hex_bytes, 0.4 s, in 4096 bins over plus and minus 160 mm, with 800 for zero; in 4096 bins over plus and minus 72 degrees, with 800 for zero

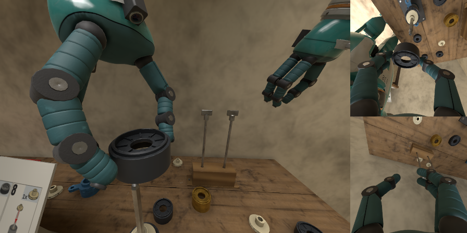R 259 38 286, -12 92 37, -95 0 -32, 34, tips 0 -26 146, 12 25 146, -12 25 146. L -29 55 109, 29 92 -25, 55 5 83, 56, tips 0 29 148, 12 -39 150, -12 -49 147. Base. Head 3 17. Camera 374, 0 29 96, 100 0 0

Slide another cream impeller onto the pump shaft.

800800800800800800B988008008008008008008008008008267CA7EC800800800AC2800800800800800800800800800800800800800800
